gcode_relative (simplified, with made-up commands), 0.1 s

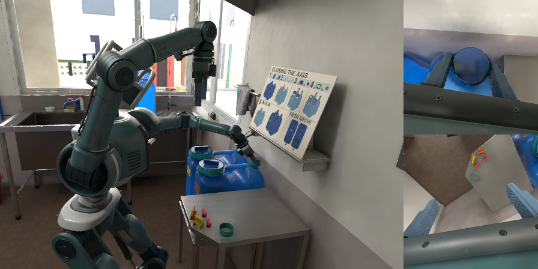R 352 -24 1316, 0 0 -100, 0 100 0, 110. L 605 462 906, 61 15 -78, 23 -97 -1, 57. Base. Camera 467 -880 1482, -12 94 -32, 99 14 6

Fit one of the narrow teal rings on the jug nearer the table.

T2 G91 G1 X0.0 Y0.0 Z0.0 A0.0 B0.0 C0.0 S68.5
